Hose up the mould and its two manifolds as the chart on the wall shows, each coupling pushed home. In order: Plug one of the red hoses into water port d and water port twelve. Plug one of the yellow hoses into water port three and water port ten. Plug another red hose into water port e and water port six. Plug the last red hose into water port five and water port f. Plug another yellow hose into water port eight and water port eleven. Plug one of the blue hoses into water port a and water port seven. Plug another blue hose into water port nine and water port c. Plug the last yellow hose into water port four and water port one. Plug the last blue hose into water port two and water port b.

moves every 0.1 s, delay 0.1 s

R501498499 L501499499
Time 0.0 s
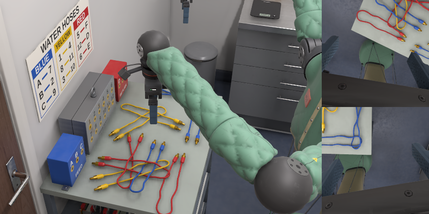C539 R529716668500600500500500600110e641654727 L499710507500600500500500600110e569674403

B496502494
B488506479
B477510461
B470514449
R507496499 L507495499 B467516446
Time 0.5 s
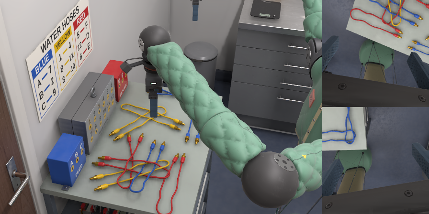C539 R544716676501600500508500600110e658654727 L501710518501600500508500600110e565673408

B471514452
B479509464
B490504482
hold
hold
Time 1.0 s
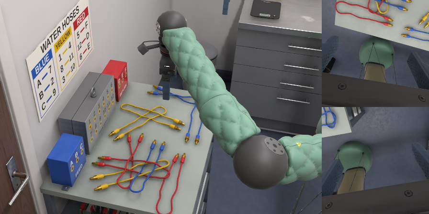C539 R574715685500600500520500598110e693653720 L511709534500600500520501598110e557674419

hold
hold
hold
hold
hold
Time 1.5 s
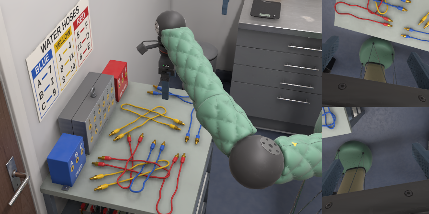C539 R573715686500600500521500598110e695654721 L511709535500600499520501598110e558673419

hold
hold
hold
hold
R504497499
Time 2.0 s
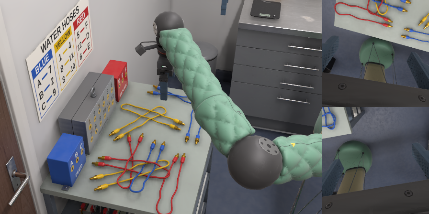C539 R572716686500600500520500598110e694654721 L509710535500600499520501598110e557674419

R503498500500501500500
R503500501499502500500
R503500503499502501500
R504500504499503501500
R506500504499503501500
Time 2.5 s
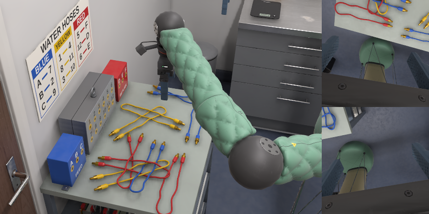C539 R573716687499600499523501597110e696656722 L510710534500600499520500598110e557674419

R507500504499504501500e501501501
R507501505498504501500e502501500
R507501506498504501500
R507502507498505501500
R508502507498506501500
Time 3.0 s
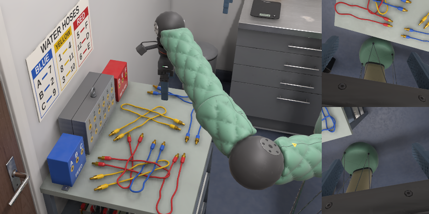C539 R576717691497600495530505595110e701659723 L510710534500600499520500598110e558674419

R509504507497506501500e505508504
R509505507497506501500
R509505507496506501500
R509506507496507501500
R509506507496507501500
